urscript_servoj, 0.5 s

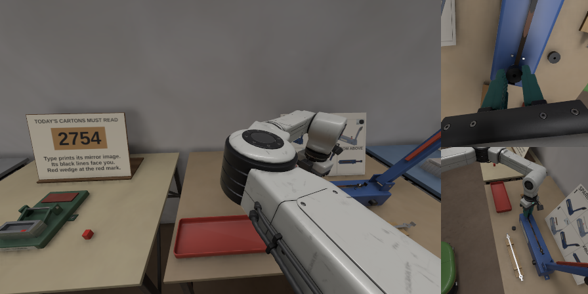R joints -22 90 97 77 -92 -83 -164, 854 -182 105, 0 0 -100, -95 -32 0, 26. Torso joints 348. Base. Camera 530 180 510, 83 -14 -54, -17 -99 0
servoj([-0.3755, 1.5763, 1.6911, 1.3386, -1.6031, -1.4553, -2.8600])
rq_move(186)
set_torso([0.348])
set_base([0.000, 0.000, 0.0000])

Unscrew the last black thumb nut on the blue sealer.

servoj([-0.3747, 1.5756, 1.6898, 1.3386, -1.6025, -1.4570, -2.8365])
rq_move(145)
set_base([0.000, 0.000, 0.0001])
